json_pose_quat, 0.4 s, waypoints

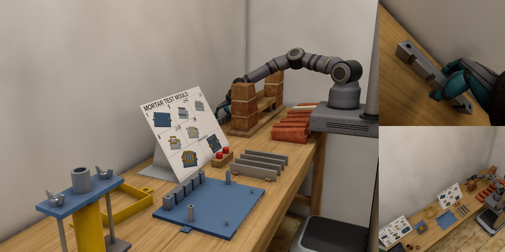R 658 22 23, -7 0 -100, 100 -1 -7, 44, tips 13 11 105, 18 68 105, 4 68 105. Base. Camera -66 1610 508, 49 -82 -29, -86 -50 -4
{"arm": {"position": [0.658, 0.022, 0.023], "rotation": [0.026, -0.712, -0.702, 0.023], "gripper": 0.044, "thumb": [0.013, 0.011, 0.105], "index": [0.018, 0.068, 0.105], "middle": [0.004, 0.068, 0.105]}, "base": [0.000, 0.000, 0.000]}

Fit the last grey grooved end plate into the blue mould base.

{"arm": {"gripper": 0.001, "thumb": [0.016, 0.042, 0.098], "index": [0.019, 0.048, 0.101], "middle": [0.004, 0.049, 0.099]}}
